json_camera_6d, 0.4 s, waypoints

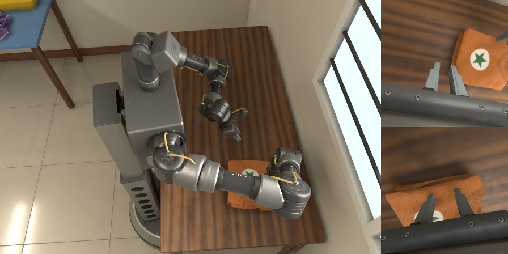R 358 267 1389, 4 53 85, 1 85 -53, 40. L 219 40 1434, 48 53 70, -4 81 -59, 20. Base. Camera 1427, -4 -53 -85
{"right": {"position": [0.358, 0.267, 1.389], "rotation": [0.999, -0.025, -0.028, 0.007, 0.850, -0.527], "gripper": 0.040}, "left": {"position": [0.219, 0.040, 1.434], "rotation": [0.876, -0.255, -0.409, -0.039, 0.808, -0.588], "gripper": 0.020}, "base": [0.000, 0.000, 0.000]}

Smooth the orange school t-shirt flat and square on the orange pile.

{"right": {"position": [0.360, 0.279, 1.415], "rotation": [0.999, -0.026, -0.030, 0.006, 0.851, -0.526], "gripper": 0.040}, "left": {"position": [0.220, 0.040, 1.434], "rotation": [0.876, -0.255, -0.409, -0.039, 0.808, -0.588], "gripper": 0.020}, "base": [0.000, 0.000, 0.000]}
